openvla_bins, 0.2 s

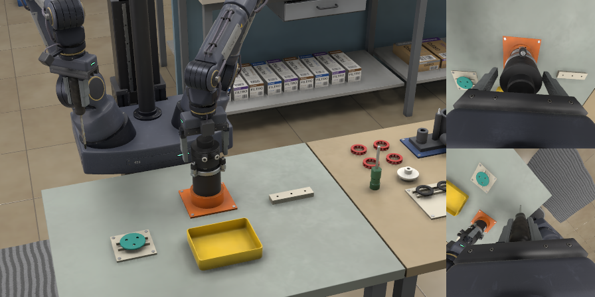R -356 -121 1790, 2 86 52, -91 -20 37, 29. L -47 12 1896, 2 85 52, 96 -17 23, 96. Base. Camera 1146, -2 -85 -52

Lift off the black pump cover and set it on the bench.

128 128 128 128 128 128 43 128 130 129 128 128 128 222 128 128 128
